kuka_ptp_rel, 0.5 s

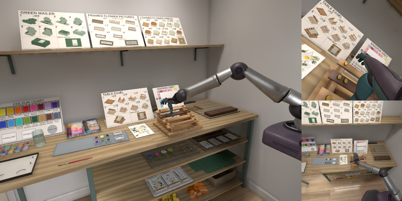R joints -34 60 12 57 -80 38 92, 712 414 148, 34 2 -94, 94 1 34, 96, tips 13 -35 108, 21 129 108, 4 125 112, -13 121 111, -32 114 95. Torso joints 689. Base. Camera -350 997 580, 88 -38 -27, -40 -91 -4

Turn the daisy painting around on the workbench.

PTP_REL {A1 -0.08, A2 0.26, A3 0.04, A4 -0.33, A5 0.07, A6 0.13, A7 -0.17}
SET_thumb({thumb_x 2.4, thumb_y -1.0, thumb_z -1.1})
SET_middle({middle_x -0.1, middle_y 2.1, middle_z -1.9})
SET_ring({ring_x 0.1, ring_y 6.2, ring_z -3.8})
SET_little({little_x 1.7, little_y 3.0, little_z -3.2})
SET_base({forward 2.9, left 14.3, turn_left -0.01})
